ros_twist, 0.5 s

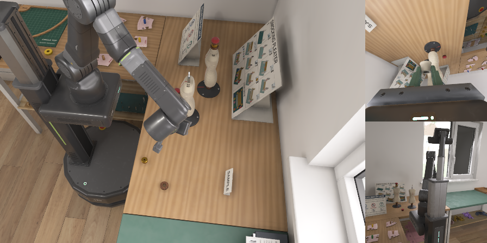R 484 -189 242, 19 59 -78, -95 31 0, 24. Base. Camera 541 -737 1096, -5 54 -84, 99 11 1

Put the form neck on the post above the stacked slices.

twist: {linear: {x: 0.018, y: 0.244, z: 0.141}, angular: {x: 0.03, y: -0.01, z: 0.18}}
gripper: {position: 0.014}
cmd_vel: {linear: {x: 0.000, y: 0.000}, angular: {z: 0.000}}
